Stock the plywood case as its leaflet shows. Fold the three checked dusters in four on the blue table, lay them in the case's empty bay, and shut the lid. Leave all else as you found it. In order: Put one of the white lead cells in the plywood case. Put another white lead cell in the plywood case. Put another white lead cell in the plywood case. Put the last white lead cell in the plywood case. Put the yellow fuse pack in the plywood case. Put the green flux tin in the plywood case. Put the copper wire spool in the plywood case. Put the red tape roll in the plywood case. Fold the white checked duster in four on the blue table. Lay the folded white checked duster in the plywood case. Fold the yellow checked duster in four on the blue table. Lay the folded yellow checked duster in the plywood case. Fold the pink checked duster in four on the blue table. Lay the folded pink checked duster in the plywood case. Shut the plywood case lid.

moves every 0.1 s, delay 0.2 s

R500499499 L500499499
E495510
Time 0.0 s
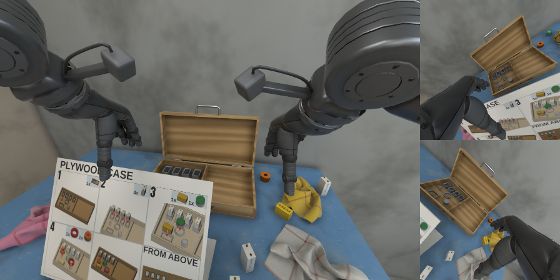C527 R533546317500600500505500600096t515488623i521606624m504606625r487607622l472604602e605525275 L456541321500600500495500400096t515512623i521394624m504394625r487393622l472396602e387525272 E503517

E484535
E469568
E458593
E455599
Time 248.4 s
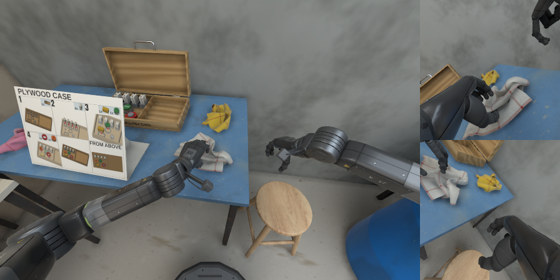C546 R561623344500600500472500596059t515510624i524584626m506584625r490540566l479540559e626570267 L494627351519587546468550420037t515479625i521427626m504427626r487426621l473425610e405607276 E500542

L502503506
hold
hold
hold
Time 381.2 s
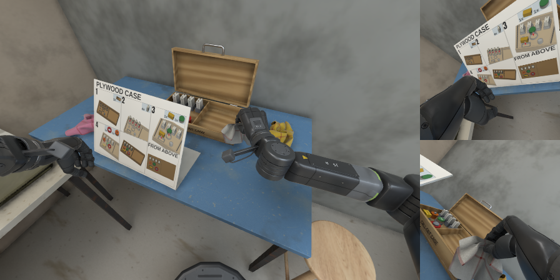C546 R526591361490571570490429570000t514536626i522551626m504551627r490543556l478542551e609581286 L415593316501600500509500400017t515469624i521437625m504437625r487437622l472435609e363549233 E500542

hold
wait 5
R500497514499501501500
R499495529497501502500
R499493538497502502500
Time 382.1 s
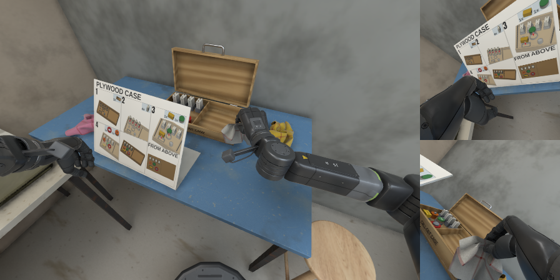C546 R526591361490571570490429570000t514536626i522551626m504551627r490543556l478542551e609581286 L415593316501600500509500400017t515469624i521437625m504437625r487437622l472435609e363549233 E500542

R499493539497502502500e486491516
R499492538497502503500e485490517
R499493538497502503500e485490516
R499494538496502502500
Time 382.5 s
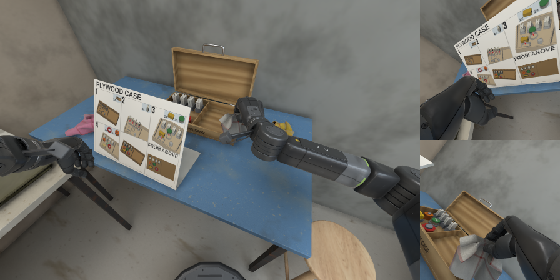C546 R525589373490573567493432573000t514536626i522551626m504551627r490543556l478542551e605579291 L415593316501600500509500400017t515469624i521437625m504437625r487437622l472435609e363549233 E500542

R499494537497502502500
R499495537496502502500
R498498537496501503500
R497499538495500503500e477489516
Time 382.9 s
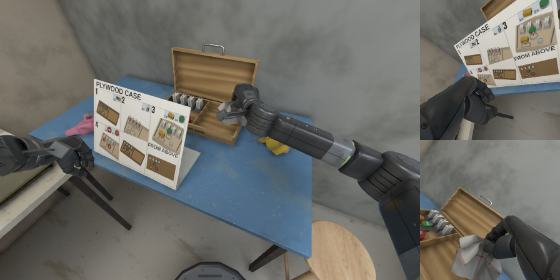C546 R524587389489576564497436577000t514536626i522552626m504551627r490543556l478542551e598575297 L415593316501600500509500400017t515469624i521437625m504437625r487437622l472435609e363549233 E500542

R497502537494500503500e476488515
R497503538494500503500e472487516
R496504537494500503500e469488515
R496506534494500503500e468489514
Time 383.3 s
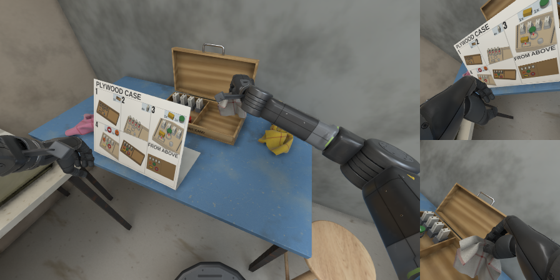C546 R523587404487580558500442581000t514536626i522552626m504551627r490543556l478542551e589571303 L415593316501600500509500400017t515469624i521437625m504437625r487437622l472435609e363549233 E500542

R496508529494500503500e468490512
R497512522496500502500
R498515516497500501500
R498519510
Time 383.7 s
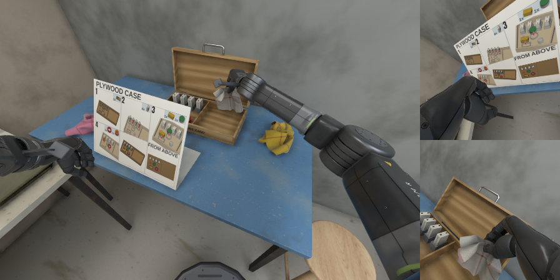C547 R521590417483585550502449586000t514536626i522552626m504551627r490543556l478542551e577567309 L415593316501600500509500400017t515469624i521437625m504437625r487437622l472435609e363549233 E500542

R498521505499501501500
R498522501499501501500
R497521498498500501500
R497519495
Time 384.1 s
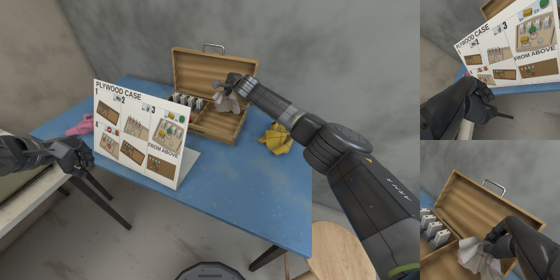C547 R520598422482586548503452588000t514536626i522551626m504551627r490543556l478542551e569568310 L415593316501600500509500400017t515469624i521437625m504437625r487437622l472435609e363549233 E500542

R496518491499500501500
R496518488499500501500
R495518486498500501500
R495518485
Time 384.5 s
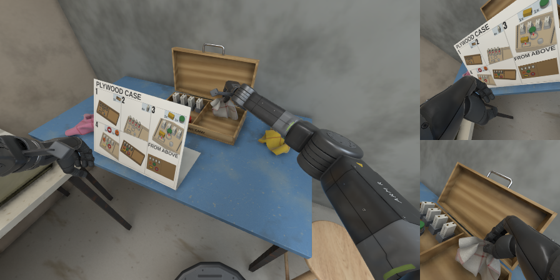C547 R518606421481587546504454589000t514536626i522551626m504551627r490543556l478542551e567572309 L415593316501600500509500400017t515469624i521437625m504437625r487437622l472435609e363549233 E500542

R495517485498500501500e506509496
R495517485
R495517485498500501500
R495518485498500501500
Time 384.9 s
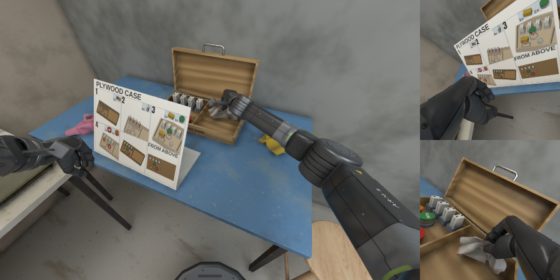C546 R516613415480588544504456590000t514536626i522551626m504551627r490543556l478542551e569577307 L415593316501600500509500400017t515469624i521437625m504437625r487437622l472435609e363549233 E500542

R496515486498500501500
R497510490
R499503496
hold
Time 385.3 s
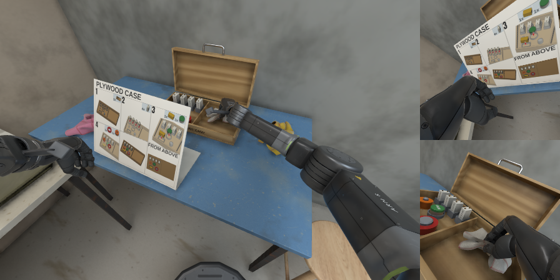C546 R513621410479589542505459591000t514536626i522551626m504551627r490543556l478542551e571582305 L415593316501600500509500400017t515469624i521437625m504437625r487437622l472435609e363549233 E500542

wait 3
R501498499
hold
R501498498
hold
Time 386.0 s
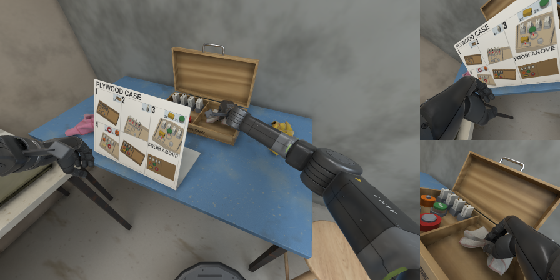C546 R513622409479589541505459591000t514536626i522551626m504551627r490543556l478542551e571582305 L415593316501600500509500400017t515469624i521437625m504437625r487437622l472435609e363549233 E500542

hold
hold
R499501495499500500500
R497504491498500501500
R496507489497500502500
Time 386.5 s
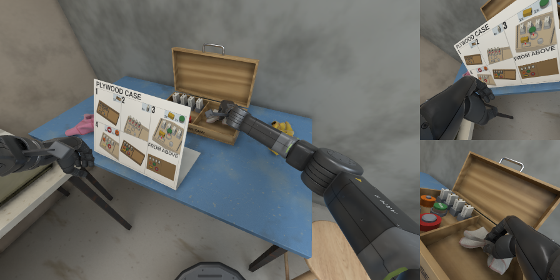C546 R513622409479589541505459591000t514536626i522551626m504551627r490543556l478542551e571582305 L415593316501600500509500400017t515469624i521437625m504437625r487437622l472435609e363549233 E500542

R497507489497500502500
R496507489497500501500
R496508489497500501500
R496509489497500501500
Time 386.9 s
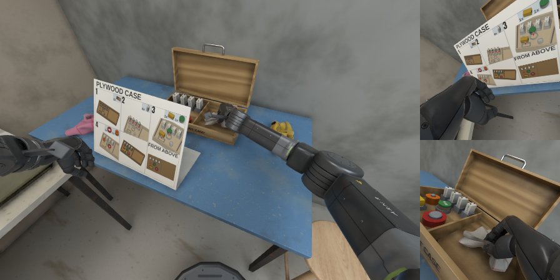C546 R511624405478590538506462592000t514536626i522551626m504551627r490543556l478542551e572584304 L415593316501600500509500400017t515469624i521437625m504437625r487437622l472435609e363549233 E500542

R497508490497500501500
R499504494498500501500
hold
R501500499
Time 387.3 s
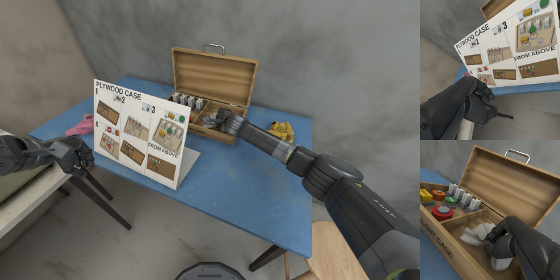C546 R509628401477591535506466594000t514536626i522551626m504551627r490543556l478542551e573586303 L415593316501600500509500400017t515469624i521437625m504437625r487437622l472435609e363549233 E500542

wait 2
R501498499497500501500t503528489i499488495m501488493r500500501
R501497499495500502500t502515494i501498498m502497496r500498503l501498503e500491504
Rt501501497i502509500m502507498r500497507l501498506
Rt500495499i500509500m501510499r500498508l501498507
